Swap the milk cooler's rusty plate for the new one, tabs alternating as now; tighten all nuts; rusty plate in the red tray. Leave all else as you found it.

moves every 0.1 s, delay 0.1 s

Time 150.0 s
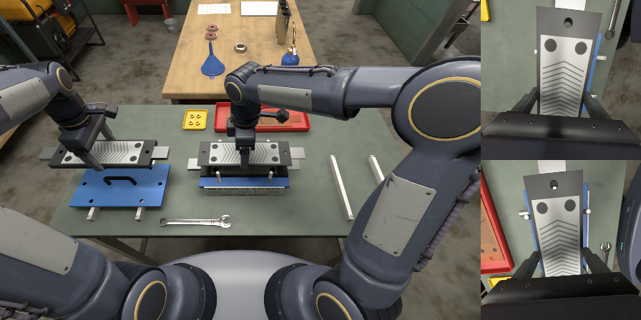C555 R500627345500600500500500400087e554540296 L404623340500600500500500400088e421535269 E500555

R501505499
R501506499
R501508499
R501512499
R501517499
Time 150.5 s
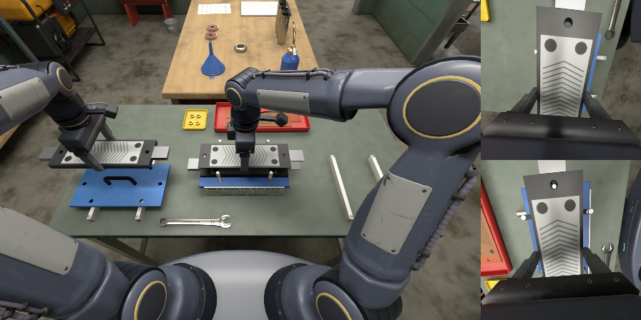C555 R500631346500600500500500400087e554541297 L404623340500600500500500400088e421535269 E500555

R501518499
R501517499
R501512499
R501506499
R501502499
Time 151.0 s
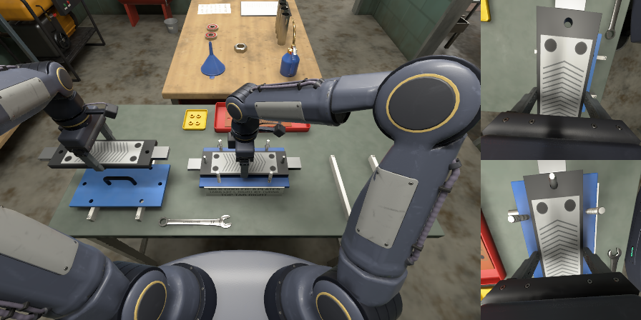C555 R500640345500600500500500400087e552543301 L404623340500600500500500400088e421535269 E500555

hold
R501499499501500499500
hold
hold
R501500499500500500513
hold
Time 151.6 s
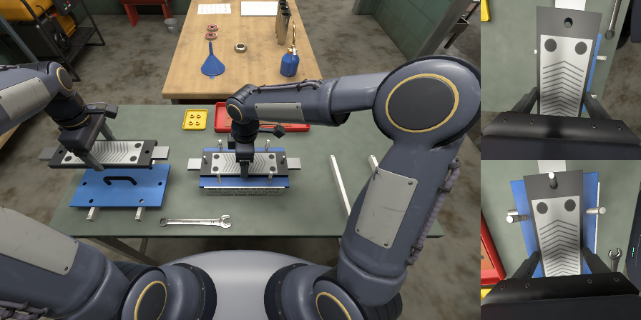C555 R500640345500600500500500400087e552543301 L404623340500600500500500400088e421535269 E500555

hold
hold
R501499499
R501497499
R501492499
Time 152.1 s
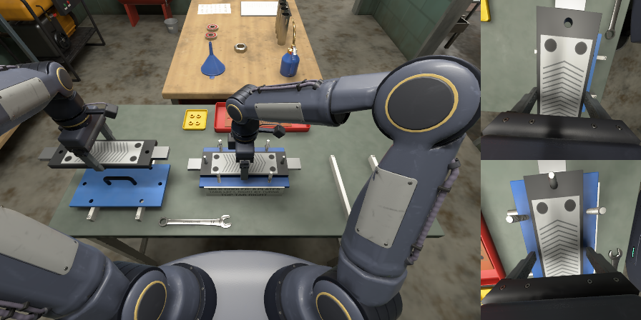C555 R500640345500600500500500400100e552543301 L404623340500600500500500400088e421535269 E500555

R501482499
R501472499 L506497499
R501468499 L528497501
R503468498500501500460 L553498502
R519469496500504500460 L565498503
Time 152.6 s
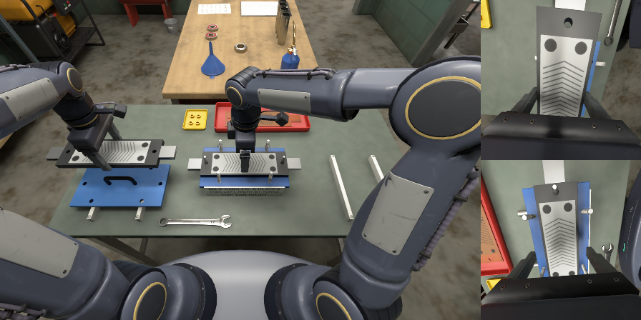C555 R500628345500600500500500400100e554540297 L413623341500600500501500400088e421535269 E500555

R537470494500507500460 L565497502e512497505
R552480492500509500500 L565497502
R560491491500509499500 L565498502
R562496490500509499460 L564498503
R562496490500508500471 L564498503
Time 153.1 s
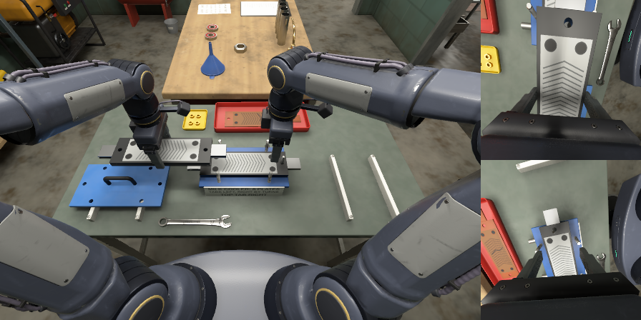C555 R524617342500600501486501401067e566536283 L447623342500600500500500400088e427533272 E500555

R564496490500508500500 L566498503
R563496490499508500500 L564498502
R563496490499509499500 L565498503
R562496491500509499500 L563499503e536504517
R563496490500508499500 L558506502
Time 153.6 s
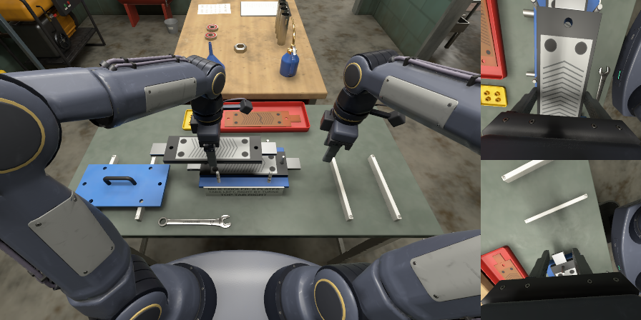C555 R558616337500600500470500405045e575535266 L482623344500600500500500400088e441534283 E500555

R563496490500508500500 L551511501
R560496491500508500500 L528508501
R562496490500509499500 L509502500
R562496490500509499500 L498498500
R558496491500508499500
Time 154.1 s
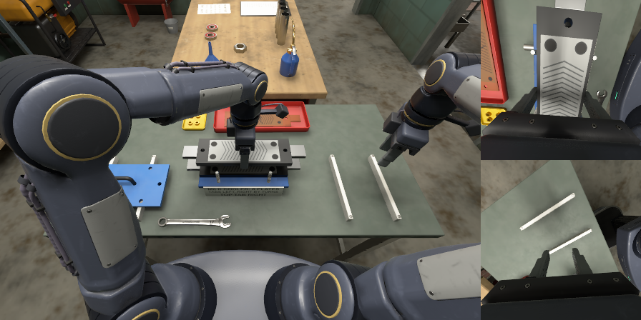C555 R592614333500600500455500410045e576535258 L500627345500600500500500400088e455537289 E500555

R536497494500505499500
R510498497
R499499499
hold
hold
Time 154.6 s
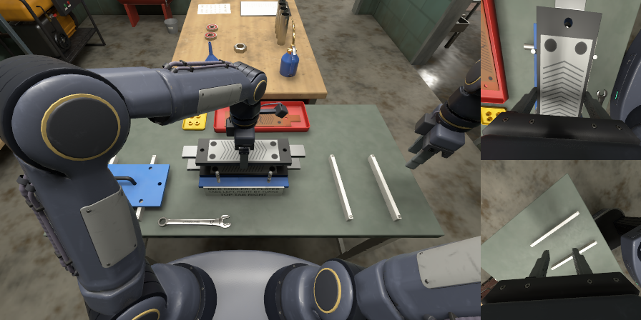C555 R605613331500600500450500413045e577535260 L499627345500600500500500400088e455537289 E500555

hold
R498499499
R496499499
hold
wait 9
L499500499
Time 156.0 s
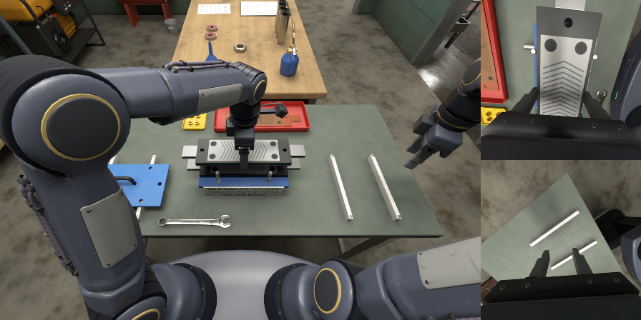C555 R604613331500600500450500413045e577535260 L499627345500600500500500400088e454537289 E500555

L499503499
L499506499
L499507499
L499510499
L499513499
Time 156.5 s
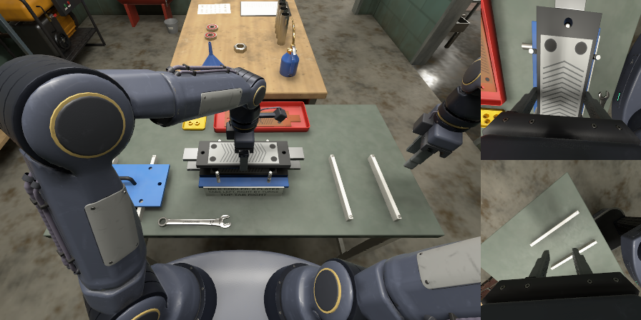C555 R604613331500600500450500413045e577535260 L499631345500600500500500400088e455537290 E500555

L499514499
L499513499
L499510499
L499506499
hold
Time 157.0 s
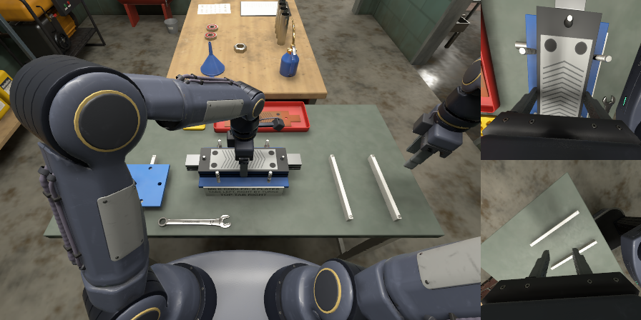C555 R604613331500600500450500413045e577535260 L499639345500600500500500400088e457539293 E500555

hold
hold
L499499499501500500512
hold
L499498499500500500500
hold
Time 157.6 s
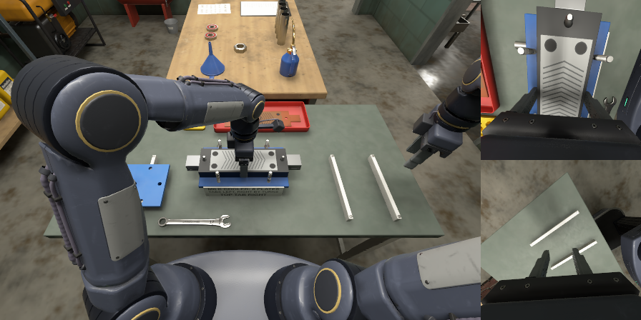C555 R604613331500600500450500413045e577535260 L499639345500600500500500400096e457539293 E500555

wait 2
L499499499
L499496499
L499488499
L499478499
L499472499
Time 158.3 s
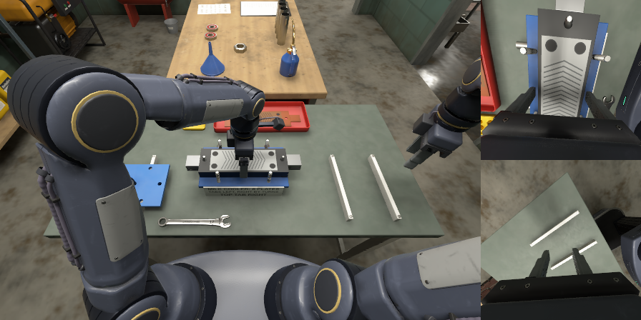C555 R604613331500600500450500413045e577535260 L499637345500600500500500400100e457538293 E500555

L499470499
L486478497500500500460
L462489494500500500460
L445497492500500500460
L439499491e467493479
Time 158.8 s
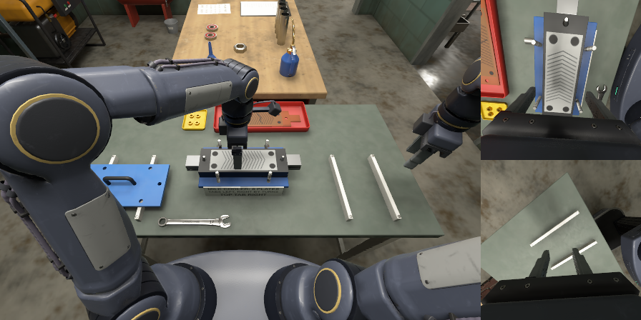C555 R604613331500600500450500413045e577535260 L492625344500600500500500400100e449535287 E500555

L441499491500500500460
R500499499 L440499491500500500470
L441499492
L441499491
L440499491
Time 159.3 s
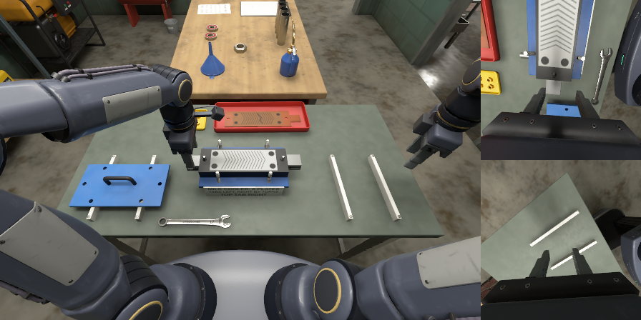C555 R604613331500600500450500413045e577535260 L460625340501600500500500400060e431533275 E500555

L441499491
L441499492
L441499492
L442500492500500501500
L442501491
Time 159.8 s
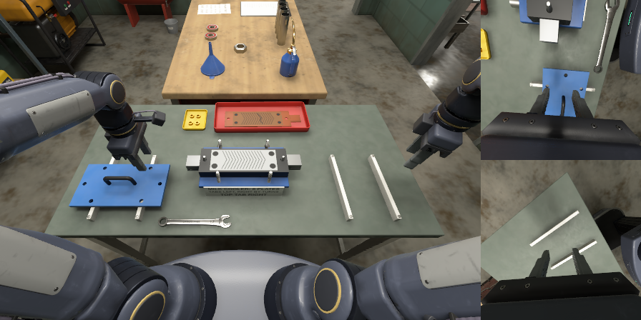C555 R604613331500600500450500413045e577535260 L428624336501600500500500400045e421534265 E500555

L450513492
L463532494
L480534496
L492517498
hold
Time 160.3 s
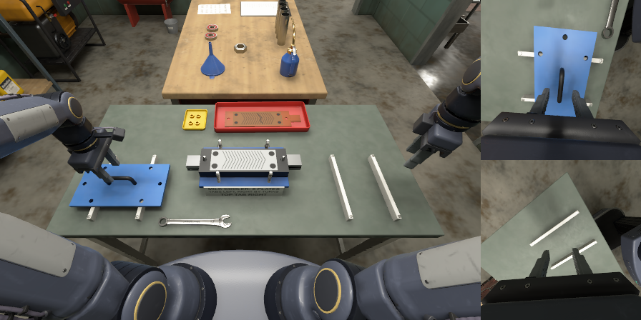C555 R604613331500600500450500413045e577535260 L405635333501600500500500400045e420535268 E500555

hold
hold
L500500500
hold
hold
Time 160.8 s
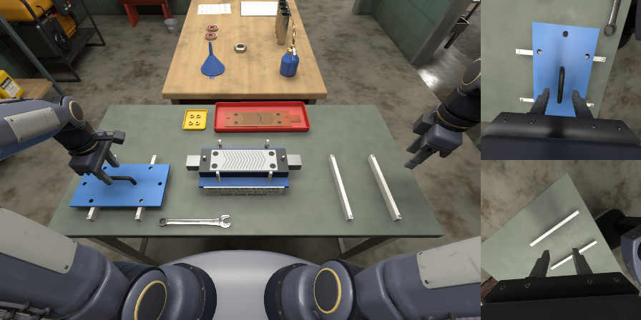C555 R604613331500600500450500413045e577535260 L405636333500600500500500400045e420535269 E500555

hold
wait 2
L500509499500500500491
L500519499
L500521499
L500518499e504502514
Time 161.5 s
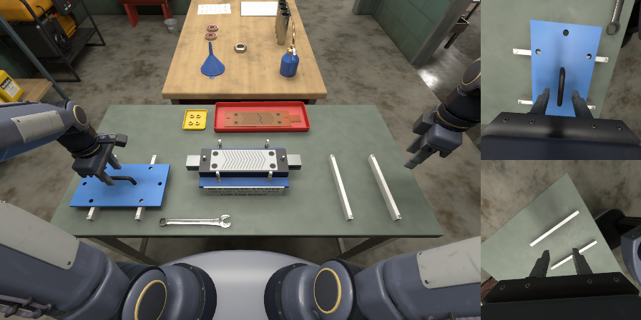C555 R604613331500600500450500413045e577535260 L405640333500600500500500400037e420535272 E500555

L500512498
L500506499500500500464
hold
hold
hold
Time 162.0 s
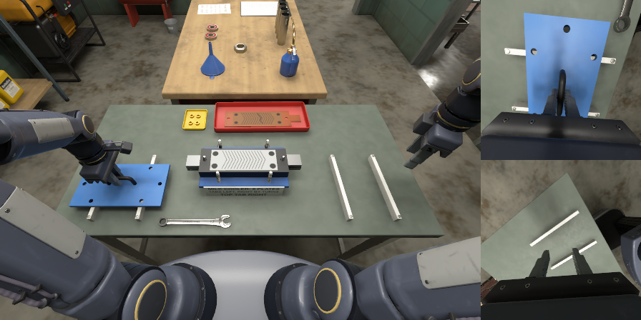C555 R604613331500600500450500413045e577535260 L405646333500600500500500400012e422536276 E500555

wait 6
L500496500
L500492500
L501484499
L501474499
L505454500
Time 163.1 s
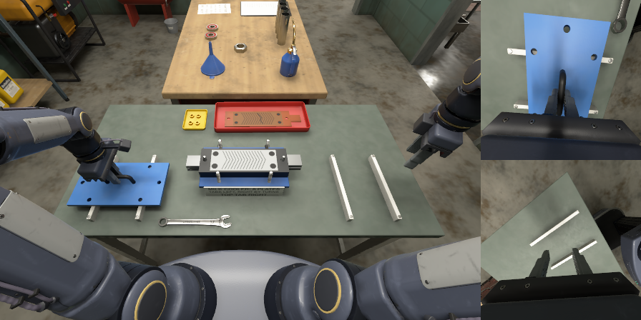C555 R604613331500600500450500413045e578535260 L405642332500600499500499400011e422535274 E500555

L512441501
L528444504
L544458506
L558474508
L563488507
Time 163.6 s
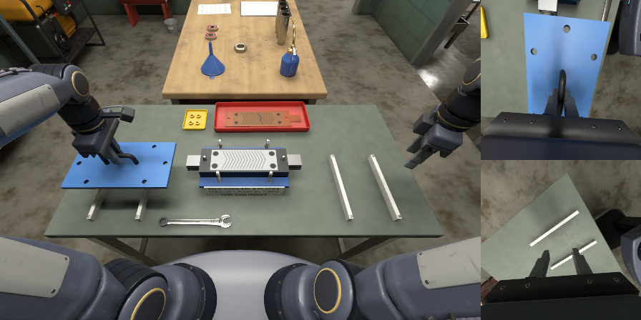C555 R604613331500600500450500413045e578535260 L419618335500600500501500400011e420534261 E500555

L565495507
L563496507
L564496508
L566496508
L565497507e529499524
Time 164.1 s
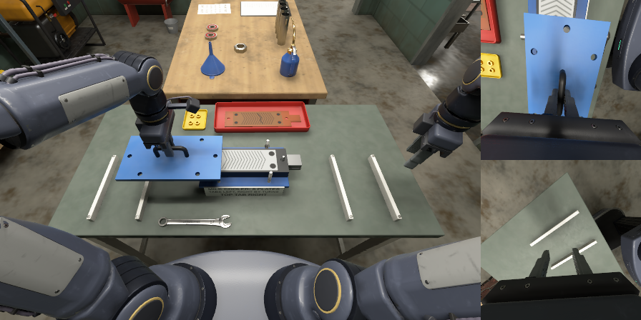C555 R604613331500600500450500413045e577535260 L454617339499600500501500400011e426533269 E500555

L563497508e533500523
L564496508
L562497507
L560502507
L552506506
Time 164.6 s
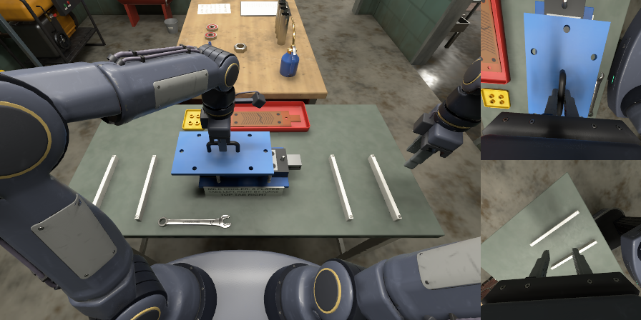C555 R604613331500600500450500413045e577535260 L489618344499600500501500400011e443534282 E500555

L531504503
L509499501
hold
hold
hold
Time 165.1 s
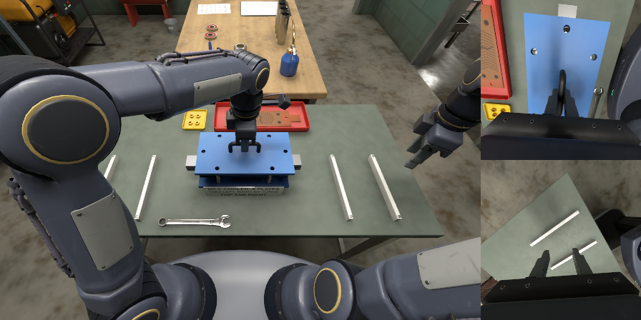C555 R604613331500600500450500413045e577535260 L500620345500600500500500400011e453536288 E500555

hold
L498496499
hold
L498496499
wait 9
L499499499
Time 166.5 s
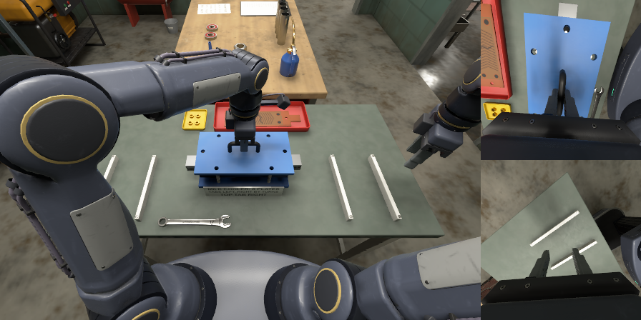C555 R604613331500600500450500413045e577535260 L500620345500600500500500400011e453536288 E500555

L499502499
L499504499
L499505499
L499508499
L499511499
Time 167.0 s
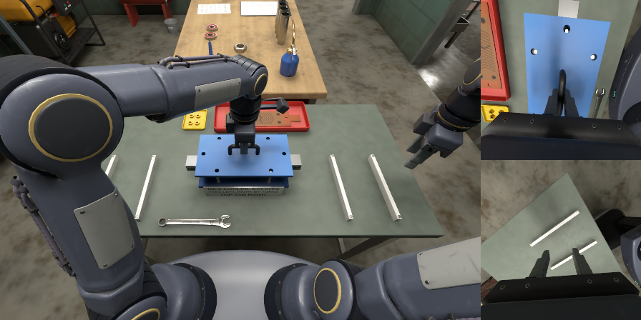C555 R604613331500600500450500413045e577535260 L500624345500600500500500400011e453536289 E500555

L499508498
L499503499
L499499499
hold
hold
L499500499501500500525
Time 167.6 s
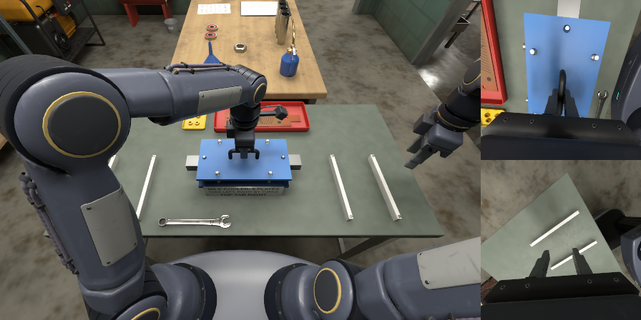C555 R604613331500600500450500413045e577535260 L500629345500600500500500400011e454537290 E500555

hold
hold
hold
hold
hold
L499492499
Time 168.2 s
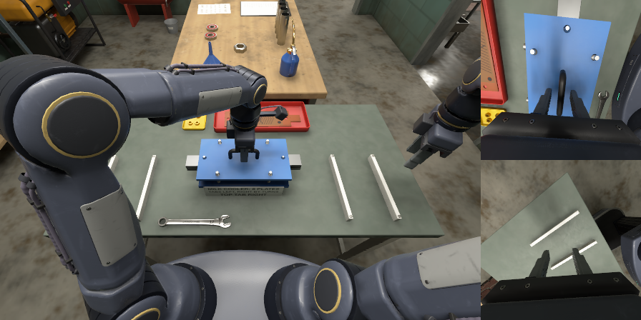C555 R604613331500600500450500413045e577535260 L500629345500600501500501400036e454537290 E500555

L499478499
L492472509500500500494
L480478528
L469488545e498508519
L465496551e500513525
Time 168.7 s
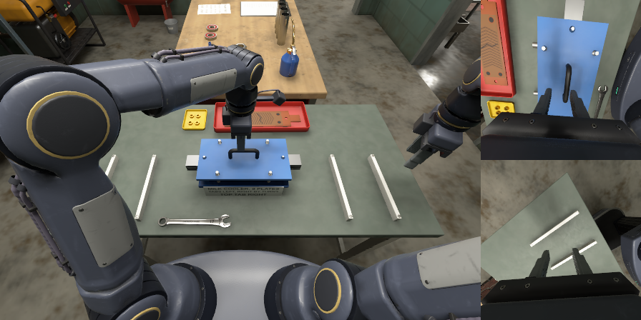C555 R604613331500600500450500413045e577535260 L496619351500600501500501400032e452537291 E500555

L464498553e499517530
L465499551e498520532
L464501552e498524535
L464505553e498530538
L465512551e498535539
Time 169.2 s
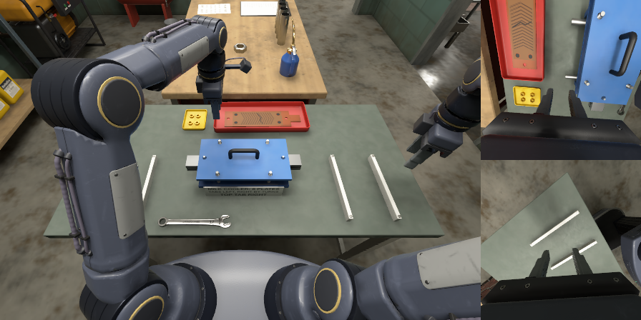C555 R604613331500600500450500413045e577535260 L477618380500600500500500400030e451547307 E500555

L467522548
L471532543
L474542538
L478547533
L480551531502501500500
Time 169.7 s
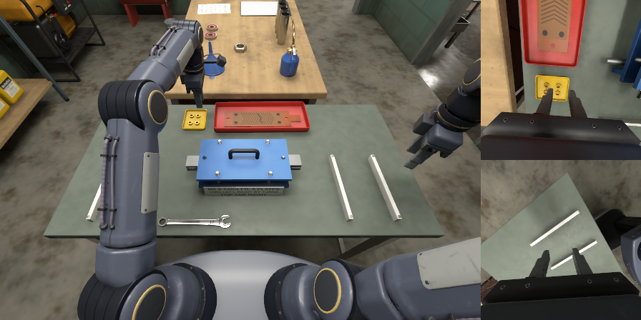C555 R604613331500600500450500413045e577535259 L460633405500600500500500400030e449570328 E500555

L485541522
L493519510
hold
hold
hold
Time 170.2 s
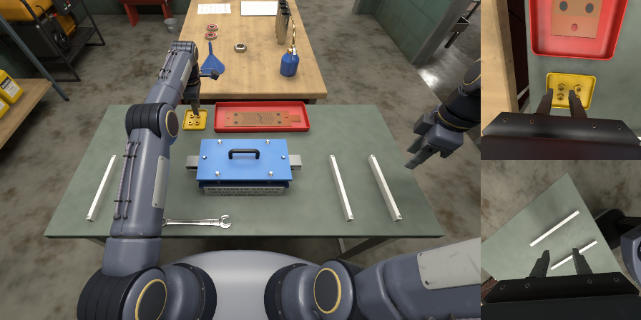C555 R604613331500600500450500413045e577535259 L454649415500600501499501400030e448589336 E500555

hold
hold
hold
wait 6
L500508498500500500497
L500517498499501500500
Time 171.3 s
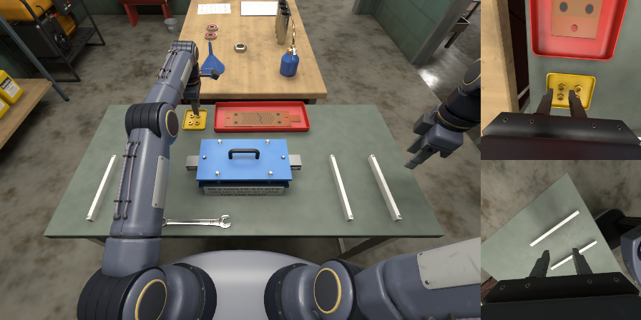C555 R604613331500600500450500413045e577535259 L454649415500600501499501400030e448588336 E500555

L499518498
L499513498
L500507499
L500504499
hold
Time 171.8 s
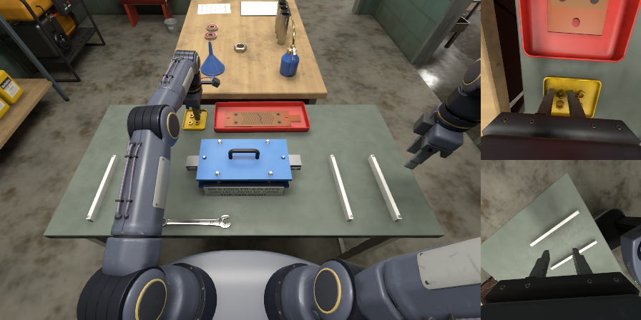C555 R604613331500600500450500413045e577535259 L454657415500600500498500400027e448591337 E500555

L499499499500500499473
hold
hold
hold
hold
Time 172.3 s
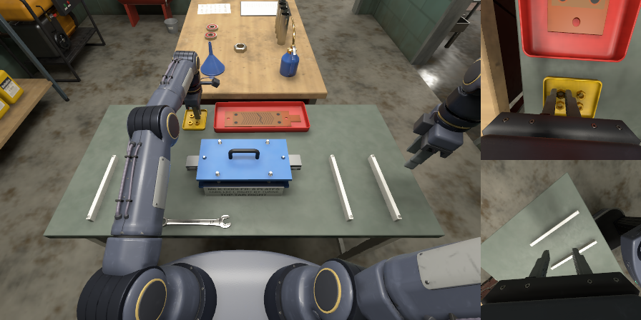C555 R604613331500600500450500413045e577535259 L454657415501600500498500400016e448591337 E500555

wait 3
L499491498
L500480496500496500500
L505465488500478500500
L510455479500459500500
L512451472500450500500
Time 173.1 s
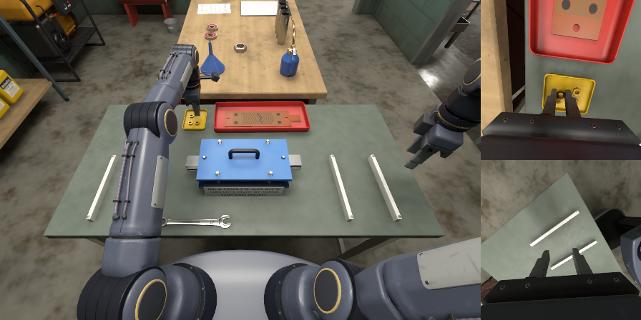C555 R604613331500600500450500413045e577535259 L455649413501600500512500401016e448585334 E500555

L514456469500449500500
L516462465499448500500
L518469461499448500500e515459467
L520477455500447500500e517459462
L523484451500448500500
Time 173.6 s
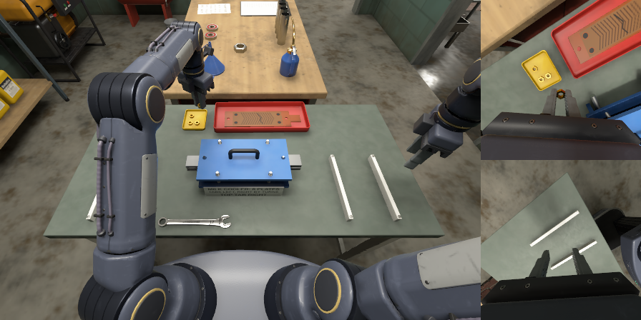C555 R604613331500600500450500413045e577535259 L463628396500600500588500453016e453558318 E500555

L525491447499448499500
L525495445499448499500
L525497445500449500500
L524497448500452500500
L514498467499470500500
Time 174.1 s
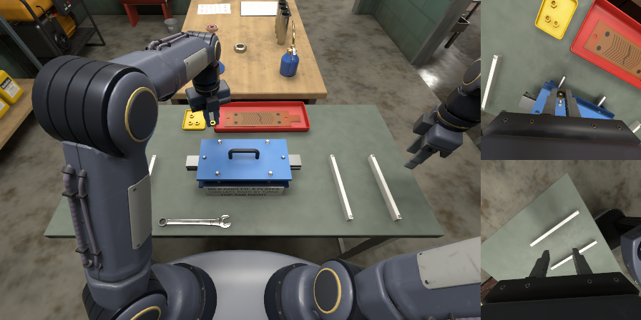C555 R604613331500600500450500413045e577535260 L477623368500600501588500547016e460540294 E500555

L504499488499489500500
hold
hold
hold
hold
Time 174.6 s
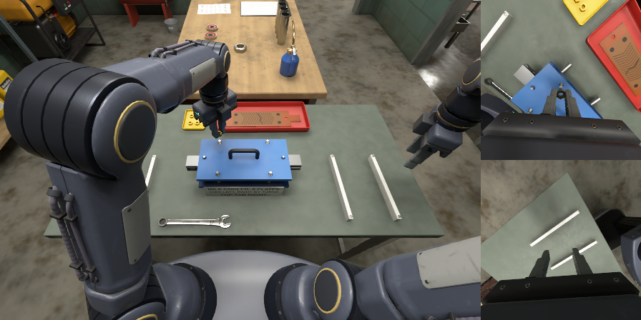C555 R604613331500600500450500413045e577535260 L481622360500600500573500568016e462537288 E500555

hold
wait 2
L499507500
L499514500
L499514499
L499510499
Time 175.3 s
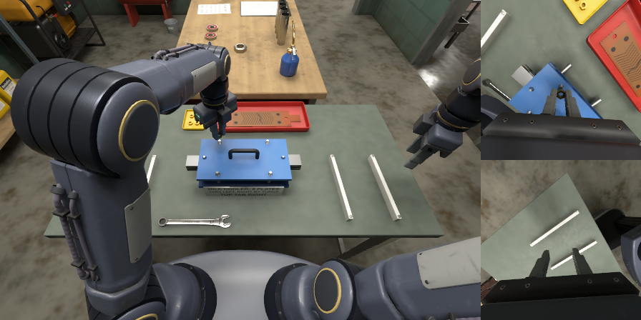C555 R604613331500600500450500413045e577535260 L481625360500600500573500568016e463538289 E500555

L499506499
L499504499
L499504499e504501501
L499504499e504501501
L499504499e502501501
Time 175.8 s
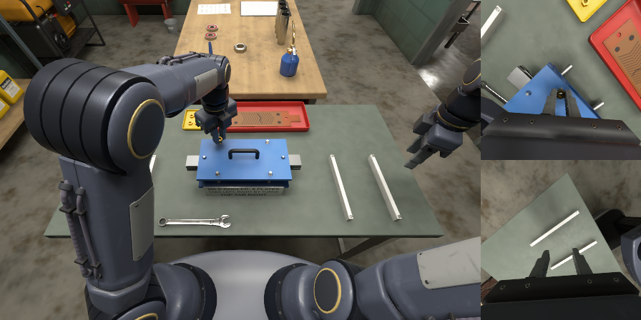C555 R604613331500600500450500413045e577535260 L481630360500600500573500568016e464539290 E500555

L499504499500504499500e500501502
L499502499500523499500e493501504
L500500499500544499500
L500500499500553500500
L500500499500551500500
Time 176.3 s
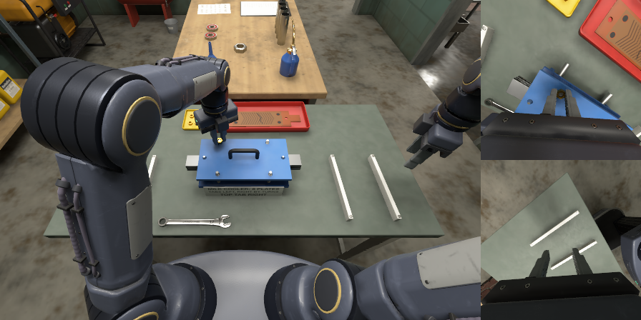C555 R604613331500600500450500413045e577535260 L481631360500600500592500540016e461539292 E500555

L500498499500532500500
L499496499500511500500
hold
hold
hold
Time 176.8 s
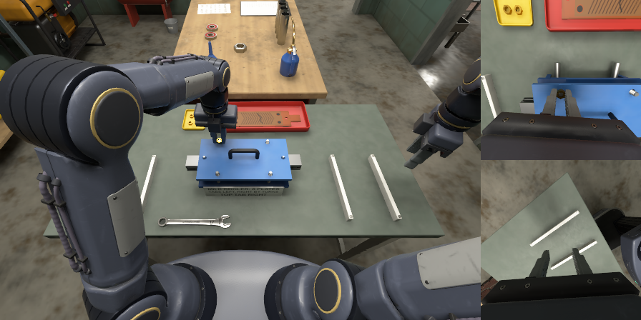C555 R604613331500600500450500413045e577535260 L481631360500600500600500492016e456539293 E500555

L499499499
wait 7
L499499499500500500512
hold
hold
hold
hold
hold
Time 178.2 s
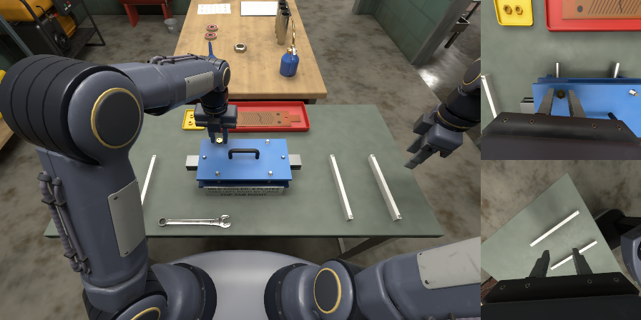C555 R604613331500600500450500413045e577535260 L481631360500600500600500492028e457539293 E500555

L499500499
L500502499
L499504498
L496503499
L493500498
L492499491
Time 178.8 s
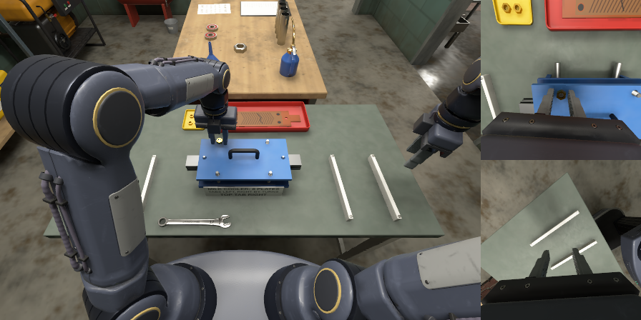C555 R604613331500600500450500413045e577535260 L480632360500600500600500492028e456539294 E500555

L491499486
L485500489
L480500498
L482500510
L492499518
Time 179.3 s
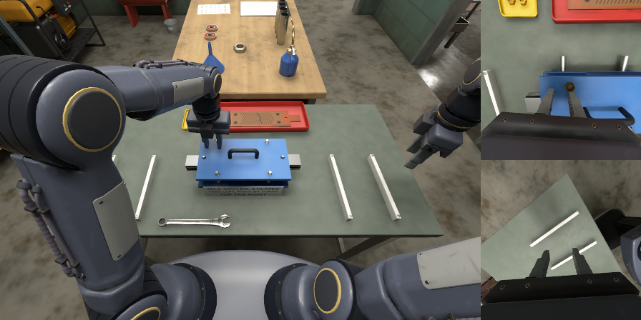C555 R604613331500600500450500413045e577535260 L475632356500600500600500491028e452537291 E500555

L501499522
L508499519
L514499510
L520499499
L516498487
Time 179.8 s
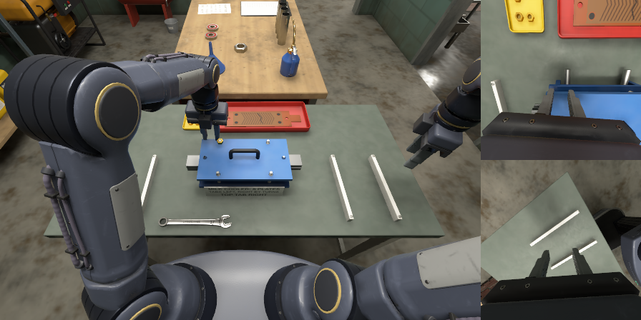C555 R604613331500600500450500413045e577535260 L475633364499600500600501492027e455540296 E500555

L508499479
L501499472
L492498478
L485499489
L481500500
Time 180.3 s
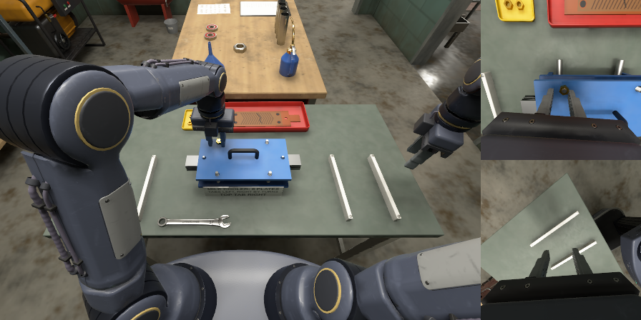C555 R604613331500600500450500413045e577535260 L479632357500600501600500492028e454537291 E500555

L484500511
L493500518
L501500523
L508499518
L514499509
